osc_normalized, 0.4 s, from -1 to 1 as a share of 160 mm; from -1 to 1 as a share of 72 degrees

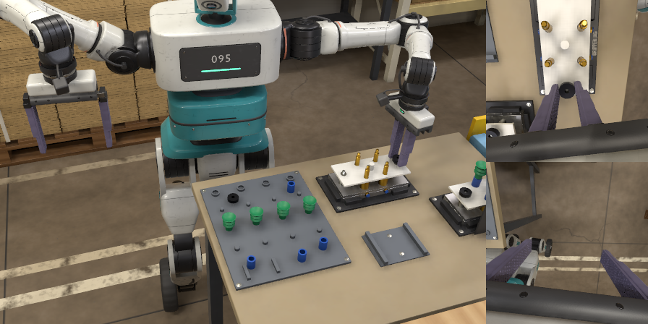R 370 -348 256, 0 0 -100, 0 -100 0, 128. L 321 444 78, 1 -1 -100, -97 -25 0, 28. Base. Camera 1365 -159 991, -76 14 -64, 17 99 1

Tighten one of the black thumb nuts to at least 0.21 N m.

[0.000, 0.000, 0.000, 0.000, 0.000, 0.000, -1.00, 0.000, -0.001, -0.001, 0.001, 0.002, -0.662, 0.69, 0.000, 0.000, 0.000]
